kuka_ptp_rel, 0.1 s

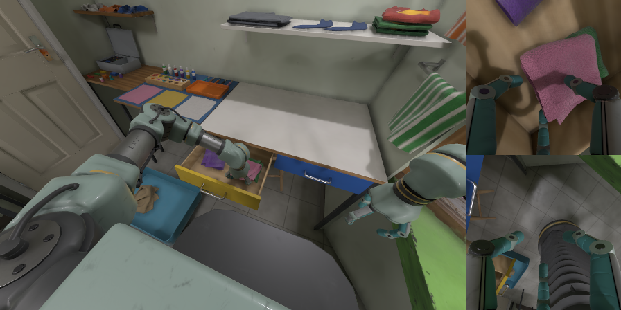R joints 94 58 -98 127 -123 102 37, 393 -266 860, 0 0 -100, -100 0 0, 72, tips 0 -44 146, 38 22 147, -38 22 147. L joints 80 31 -117 100 73 -68 -76, 522 157 674, 30 0 -95, 95 -1 30, 77, tips 0 46 147, 40 -23 146, -40 -23 147. Torso joints 288. Base. Head 22 48. Camera 99 29 1321, 62 25 -75, 37 -93 0

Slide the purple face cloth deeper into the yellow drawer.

R: GRIP(71.9)
L: PTP_REL {A1 0.31, A2 0.10, A3 -0.03, A4 0.57, A5 0.16, A6 -0.34, A7 0.41}
L: GRIP(77.0)
